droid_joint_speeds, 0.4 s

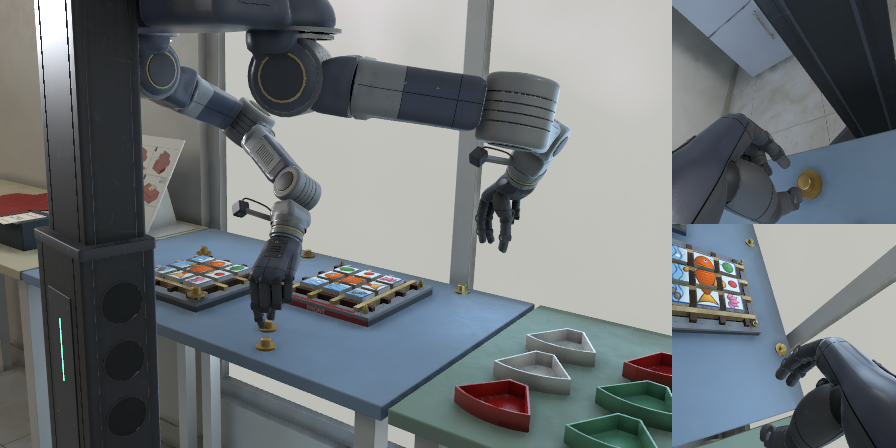R joints 57 83 -99 75 114 -54 -53, 545 -249 174, 0 -1 -100, 50 87 -1, 50, tips 15 14 125, 24 78 125, 7 79 126, -10 40 66, -21 39 60. L joints 8 66 -118 101 94 -48 -64, 160 -51 57, 0 -1 -100, 87 50 0, 12, tips 15 -28 124, 15 -66 125, 6 -43 74, -10 -40 66, -21 -39 60. Torso joints 650. Base. Camera -534 -953 491, 67 71 -23, 73 -68 2

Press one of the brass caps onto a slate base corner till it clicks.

[0.00, 0.00, 0.00, 0.00, 0.00, 0.00, 0.00, 0.48, 0.000, 0.000, 0.000, 0.000, 0.000, 0.000, 0.000, 0.000, 0.000, 0.000, 0.000, 0.000, 0.000, 0.000, 0.000, -0.02, -0.03, -0.01, -0.05, 0.00, 0.00, -0.02, 0.86, 0.000, 0.000, 0.000, 0.000, 0.000, 0.000, 0.000, 0.000, 0.000, 0.000, 0.000, 0.000, 0.000, 0.000, 0.000, 0.000, 0.000, 0.000, 0.000]
